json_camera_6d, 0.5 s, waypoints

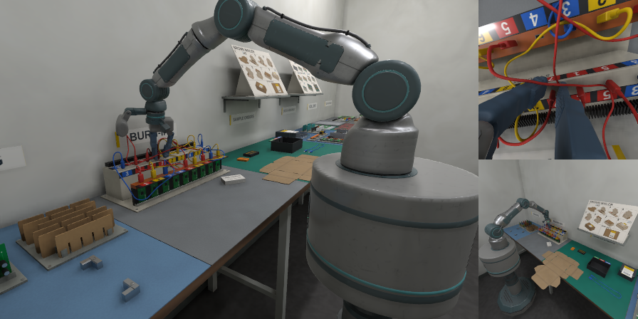R -313 -14 988, -10 91 41, -90 9 -43, 20. Base. Camera 1177, 0 -96 -27
{"arm": {"position": [-0.313, -0.014, 0.988], "rotation": [0.426, 0.407, -0.808, -0.900, 0.094, -0.427], "gripper": 0.020}, "base": [0.000, 0.000, 0.000]}

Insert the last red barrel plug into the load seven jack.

{"arm": {"position": [-0.310, -0.040, 0.975], "rotation": [0.418, 0.400, -0.816, -0.903, 0.089, -0.419], "gripper": 0.020}, "base": [0.000, 0.000, 0.000]}
